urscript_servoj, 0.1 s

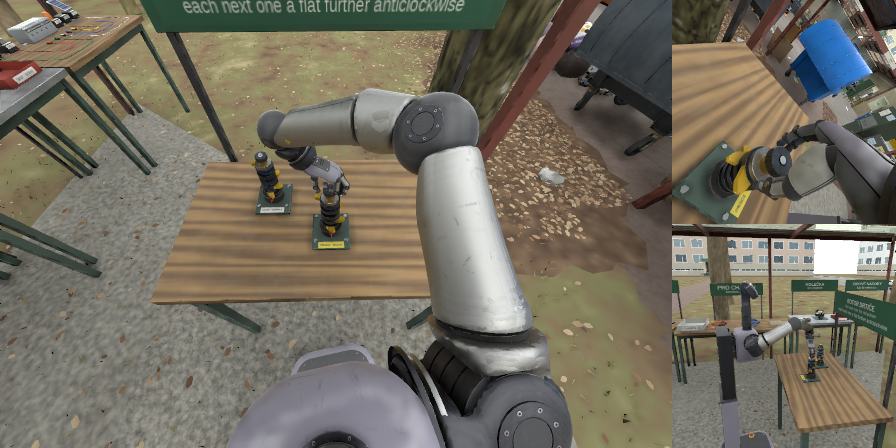R joints 121 6 48 76 117 100 -24, 508 -71 192, 0 0 -100, -26 -96 0, 44, tips 13 11 105, 20 67 106, 5 67 105, -8 34 55. Torso joints 818. Base. Head -11 57. Camera 120 -14 628, 54 -11 -84, -19 -98 0
servoj([2.1036, 0.1069, 0.8368, 1.3203, 2.0402, 1.7491, -0.4213])
rq_move(116)
set_thumb([0.013, 0.011, 0.105])
set_index([0.020, 0.067, 0.106])
set_middle([0.005, 0.067, 0.105])
set_ring([-0.008, 0.034, 0.055])
set_torso([0.818])
set_base([0.000, 0.000, 0.0000])
set_head([-0.1920, 0.9876])

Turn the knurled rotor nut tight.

servoj([2.2127, 0.2264, 0.8553, 1.6543, 1.7448, 1.5151, -0.7825])
set_thumb([0.013, 0.010, 0.105])
set_index([0.020, 0.068, 0.106])
set_head([-0.1937, 0.9864])
